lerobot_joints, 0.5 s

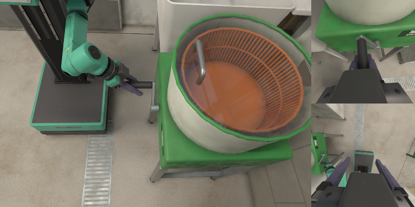R joints 121 6 -92 79 120 -97 73, 454 49 1023, -1 0 -100, 0 -100 0, 80. L joints -34 -3 2 125 -42 -87 87, 242 395 692, 0 64 -77, 100 0 0, 26. Torso joints 659. Camera 610 386 1338, -43 9 -90, 4 100 8
{"right_j1.pos": 120.7, "right_j2.pos": 6.4, "right_j3.pos": -92.4, "right_j4.pos": 78.6, "right_j5.pos": 119.6, "right_j6.pos": -96.9, "right_j7.pos": 73.2, "right_grip.pos": 100, "left_j1.pos": -34.0, "left_j2.pos": -3.5, "left_j3.pos": 2.3, "left_j4.pos": 124.6, "left_j5.pos": -41.5, "left_j6.pos": -87.4, "left_j7.pos": 87.0, "left_grip.pos": 33, "t1.pos": 658.8}

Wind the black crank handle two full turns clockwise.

{"right_j1.pos": 120.4, "right_j2.pos": 6.4, "right_j3.pos": -92.6, "right_j4.pos": 78.2, "right_j5.pos": 119.5, "right_j6.pos": -96.9, "right_j7.pos": 73.0, "right_grip.pos": 100, "left_j1.pos": -33.7, "left_j2.pos": -3.6, "left_j3.pos": 2.3, "left_j4.pos": 124.0, "left_j5.pos": -42.1, "left_j6.pos": -87.1, "left_j7.pos": 87.6, "left_grip.pos": 27, "t1.pos": 659.0}
